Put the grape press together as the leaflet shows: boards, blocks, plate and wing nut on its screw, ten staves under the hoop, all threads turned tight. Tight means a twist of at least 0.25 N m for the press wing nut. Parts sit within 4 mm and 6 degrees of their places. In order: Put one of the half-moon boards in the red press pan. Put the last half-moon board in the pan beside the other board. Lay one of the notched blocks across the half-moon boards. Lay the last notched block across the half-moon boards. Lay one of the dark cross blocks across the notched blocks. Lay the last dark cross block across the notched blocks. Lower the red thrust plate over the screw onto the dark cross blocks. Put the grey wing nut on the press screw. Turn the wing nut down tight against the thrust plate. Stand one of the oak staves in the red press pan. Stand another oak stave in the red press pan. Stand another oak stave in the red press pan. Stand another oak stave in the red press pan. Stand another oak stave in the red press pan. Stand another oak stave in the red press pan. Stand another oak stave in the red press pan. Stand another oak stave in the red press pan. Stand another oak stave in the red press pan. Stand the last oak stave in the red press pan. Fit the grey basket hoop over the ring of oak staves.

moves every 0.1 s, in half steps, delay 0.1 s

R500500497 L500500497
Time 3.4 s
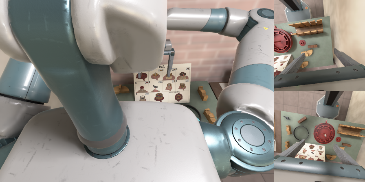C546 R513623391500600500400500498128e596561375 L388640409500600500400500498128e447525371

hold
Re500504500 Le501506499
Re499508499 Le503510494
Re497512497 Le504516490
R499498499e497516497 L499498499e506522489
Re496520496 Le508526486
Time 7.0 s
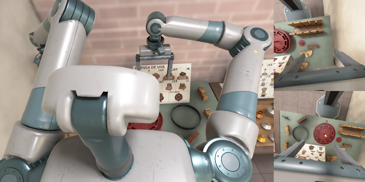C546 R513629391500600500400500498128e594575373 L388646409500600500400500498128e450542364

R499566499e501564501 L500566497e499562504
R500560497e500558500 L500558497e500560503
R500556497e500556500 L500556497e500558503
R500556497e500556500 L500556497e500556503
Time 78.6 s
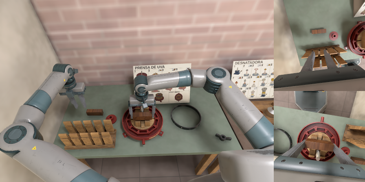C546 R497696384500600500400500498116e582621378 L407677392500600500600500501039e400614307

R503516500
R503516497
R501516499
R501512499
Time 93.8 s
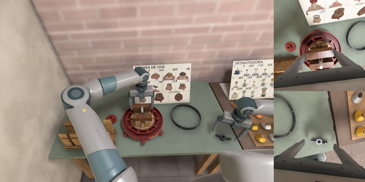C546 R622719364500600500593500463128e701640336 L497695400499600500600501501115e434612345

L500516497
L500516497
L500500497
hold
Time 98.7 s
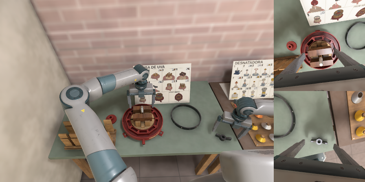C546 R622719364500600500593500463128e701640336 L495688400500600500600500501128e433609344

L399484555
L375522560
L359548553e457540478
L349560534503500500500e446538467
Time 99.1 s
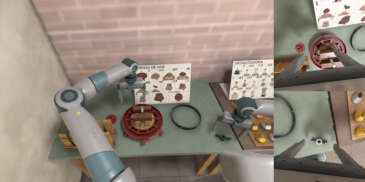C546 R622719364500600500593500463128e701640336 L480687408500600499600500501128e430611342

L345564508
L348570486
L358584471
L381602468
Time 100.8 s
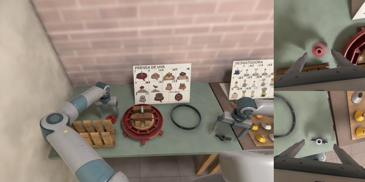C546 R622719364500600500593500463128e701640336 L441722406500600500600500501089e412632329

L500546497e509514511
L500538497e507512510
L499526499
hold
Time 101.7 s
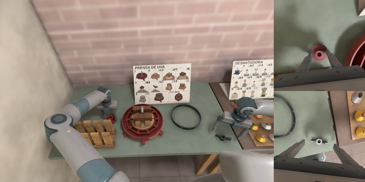C546 R622719364500600500593500463128e701640336 L441731406500600500600500501061e413635330

L500500497500500500460
L500500497500500500490
L501490499500500500490
L501474499500500500490
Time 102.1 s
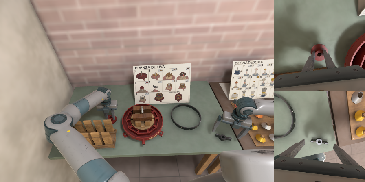C546 R622719364500600500593500463128e701640336 L441731406500600500600500501035e413635330

L513442496
L530406493
L556374485
L583356478
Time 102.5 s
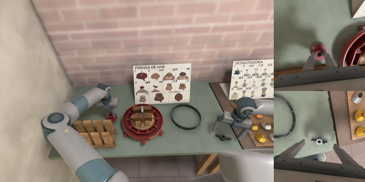C546 R622719364500600500593500463128e701640336 L443722405500600500600500501035e412632329

L606354472
L621358467e530420515
L631362466e538416518
L635364464499498499500
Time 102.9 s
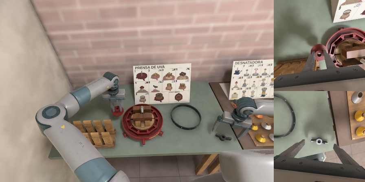C546 R622719364500600500593500463128e701640336 L459699401500600500600500501035e414620329

L640368463
L641372461
L637394463
L627428464
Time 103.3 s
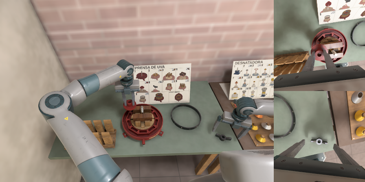C546 R622719364500600500593500463128e701640336 L484676395500600500600500502035e425604335

L600472472e554466530
L563512481500500500500
L530528490
L511524494
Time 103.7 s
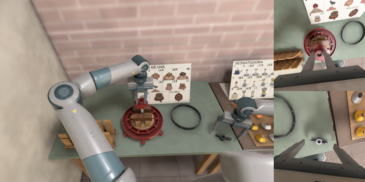C546 R623719364500600500593500463128e701640336 L497673392500600500600500502035e431601338

hold
hold
hold
hold
hold
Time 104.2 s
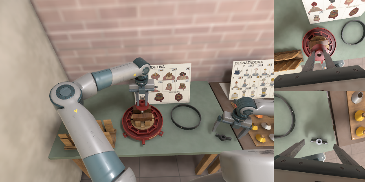C546 R622719364500600500593500463128e701640336 L498676392500600500600500502035e431602339

L497502497
L496506496
L496510496
L499512496
L500514497
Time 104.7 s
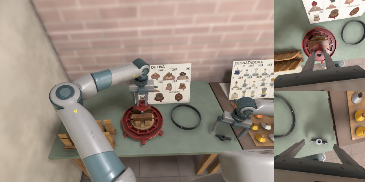C546 R622719364500600500593500463128e701640336 L497677392500600500600500502035e431602339

L500514497
L500514497
L499514496
L499514496
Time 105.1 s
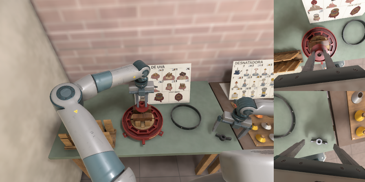C546 R622719364500600500593500463128e701640336 L497679392500600500600500502035e431603339

L499514499
L499514499
L499514499
L500514497
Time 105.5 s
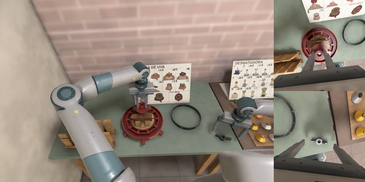C546 R622719364500600500593500463128e701640336 L497682392500600500600500502035e430605340

L500514497
L500514497
L500514497
L500514497
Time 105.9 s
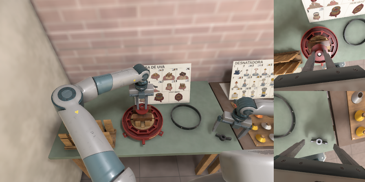C546 R622719364500600500593500463128e701640336 L497685392500600500600500502035e430606340

L500514497
L500514497
L500514497
L500512497
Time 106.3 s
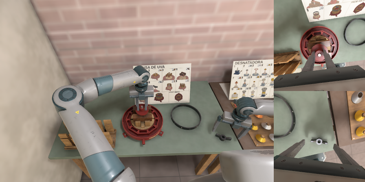C546 R622719364500600500593500463128e701640336 L497687392500600500600500502035e430608341

L500512497
L501512499
L500514500
L499514499
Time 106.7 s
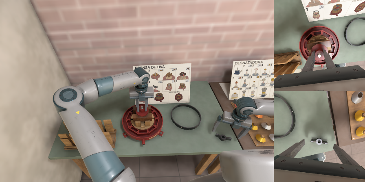C546 R622719364500600500593500463128e701640336 L497690392500600500600500502035e430609341

L499510499
hold
hold
L500498497
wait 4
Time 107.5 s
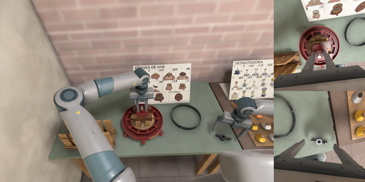C546 R622719364500600500593500463128e701640336 L497691392500600500600500502035e430610341

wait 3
R500514497500500500480 L499500499500500500518
R500530497 L500506497
R499550496 L500506497
R497560497 L500504497
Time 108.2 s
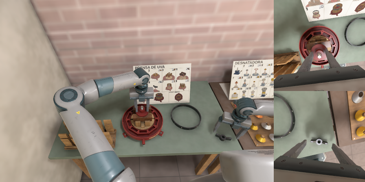C546 R622721364500600500593500463108e701642336 L497691392500600500600500502053e430610341

R497558497 L499486499
R497548497 L497464497
R500530497 L496434499
R500516497 L486412497
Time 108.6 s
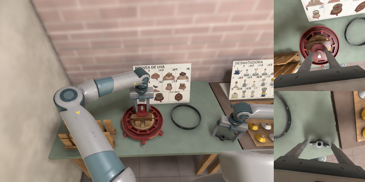C546 R622729364500600500593500463108e700645337 L497689392500600500600500502053e430609341

L449400498
L402406497
L357428498e427482426
L330454497
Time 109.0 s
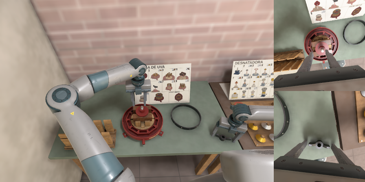C546 R622731364500600500593500463108e700645337 L491674392500600500600500502053e427603336

L316478497
L310492497
L310500497
L309504495e440526430
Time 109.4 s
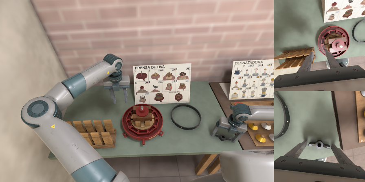C546 R622731364500600500593500463108e700645337 L463668391501600500600499501053e413605322

L310506497e450524437
L310508497e458522445
L318516498
L332524498
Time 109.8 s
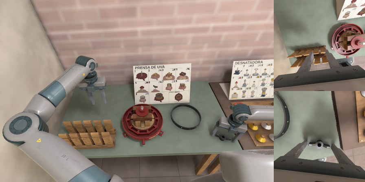C546 R622731364500600500593500463108e700645337 L432669391501600500600499502053e404609311

L374532497
L417534497
L459528499
L482516499
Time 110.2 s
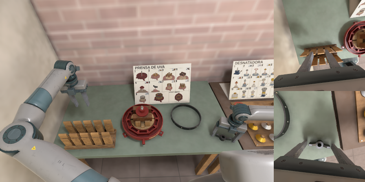C546 R622731364500600500593500463108e700645337 L410673391501600500600499502053e400614307

hold
hold
hold
R500502497500500500460
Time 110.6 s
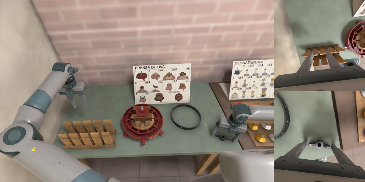C546 R622731364500600500593500463108e700645337 L407675391500600500600500502053e399615306

R500502497500500500460
R500502497500500500460
R500502500501500501460
R500498500501500501490
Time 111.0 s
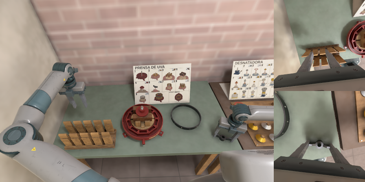C546 R622731363501600500593499463088e700645337 L407675391500600500600500502053e399615306

R497486500500500500490
R490468502500500500490
R463446506500498500500
R432432515500496500500
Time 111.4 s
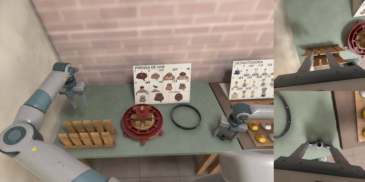C546 R620727364500600500593500463088e699644338 L407675391500600500600500502053e399615306

R396422524500490500500e423466599
R367418530500482500500
R351420533500476500500
R343424535500470500500
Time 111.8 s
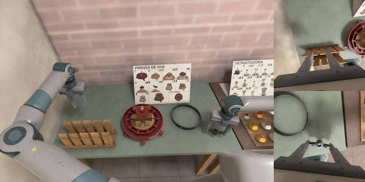C546 R602715369500600500596500471088e684639355 L407675391500600500600500502053e400615306

R339428533500468500500
R339428533500466503500
R338428535500466503500e343454584
R339428533500466503500e345450570
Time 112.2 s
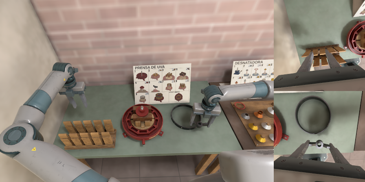C546 R576703374500600499599499488088e660633372 L407675391500600500600500502053e400615306

R339428536501466501500
R338430535501466501500
R339430536501466501500
R341430535501466501500
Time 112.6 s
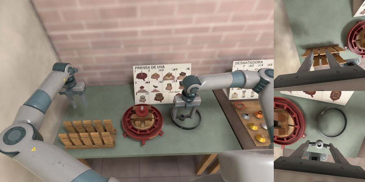C546 R550692380501600499600499508088e634625380 L407675391500600500600500502053e399615306

R341430535501466501500
R341430535501466501500e337458504
R338432535501470501500
R341436535503474503500
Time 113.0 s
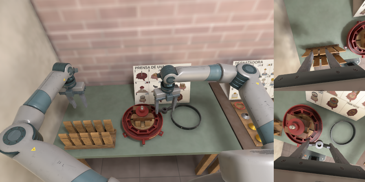C546 R527682385501600499597499524088e614621382 L407675391500600500600500502053e399615306

R351450533503480503500
R367466530503486503500
R406492522
R442514513e439506485
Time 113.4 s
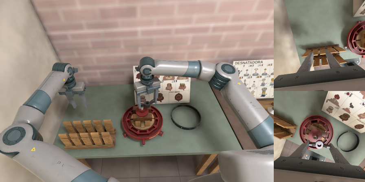C546 R503674390501600499594500535088e588616379 L407675391500600500600500502053e399615306

R475520506
hold
hold
hold
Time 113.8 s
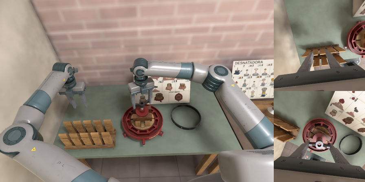C546 R497677391500600500593500535088e581617377 L407675391500600500600500502053e399615306

R503500500
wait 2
R503502500
R504506499
R504510499
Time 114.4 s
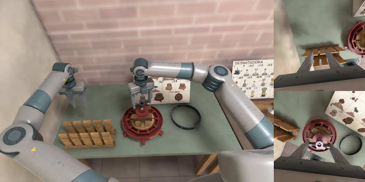C546 R497677392500600500594500535088e581617377 L407675391500600500600500502053e399615306

R504514499
R503514500
R501514499
R501514499
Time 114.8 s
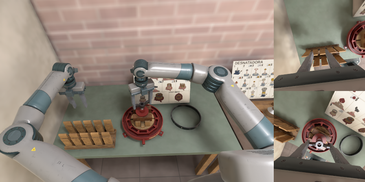C546 R497679392500600500594500535088e581619377 L407675391500600500600500502053e399615306

R503516497
R503516497
R503516500
R503500500
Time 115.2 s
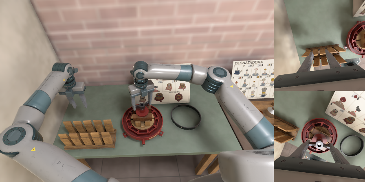C546 R497681392500600500593500536088e581620377 L407675391500600500600500502053e399615306

hold
hold
hold
hold
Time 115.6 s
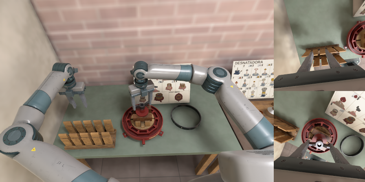C546 R497681392500600500593500535088e581620377 L407675391500600500600500502053e399615306

hold
R503500500500520500500
R503500500500542500500
R503500500500576500500
R503500500500600500500e500488497
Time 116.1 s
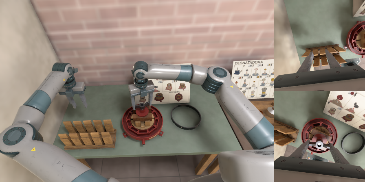C546 R497681392500600500597500523088e581620377 L407675391500600500600500502053e399615306

R503500500500616500500
R503500500500622500500
R503500500500626500500
R503500500500626500500e500486497
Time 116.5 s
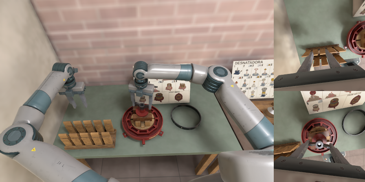C546 R497681392500600500593500462088e581618377 L407675391500600500600500502053e399615306

R504500501500626500500
R504500501500626500500
R504500501500626500500e501482496
R504500501500626500500
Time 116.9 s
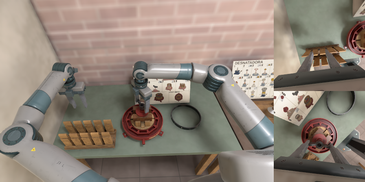C546 R497681392500600500546500411088e581617377 L407675391500600500600500502053e399615306

R504500499500626500500
R504500499500626500500
R504500499500626500500e499482496
R504500499500626500500
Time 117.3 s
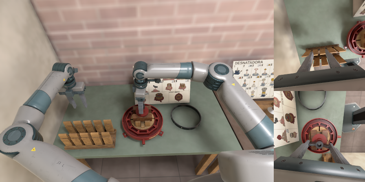C546 R497681392500600500479500402088e581614376 L407675391500600500600500502053e399615306

R504500499500626500500
R504500499500622500500e497482494
R504500499500606500500
R504500499500584500500
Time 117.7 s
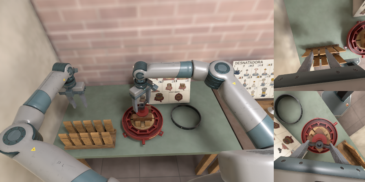C546 R497681392500600500421500438088e581611376 L407675391500600500600500502053e399615306

R504500499500554500500
hold
hold
hold
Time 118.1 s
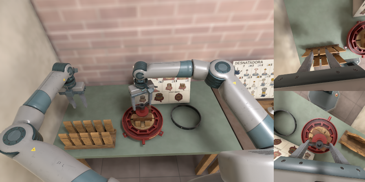C546 R497681392500600500406500465088e581610375 L407675391500600500600500502053e399615306

hold
hold
R504500499500500500520
hold
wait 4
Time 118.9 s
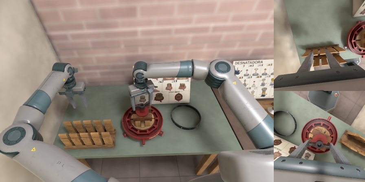C546 R497681392500600500406500465107e581610375 L407675391500600500600500502053e399615306

R500498508
R496496527
R503494551
R522496572e499508501
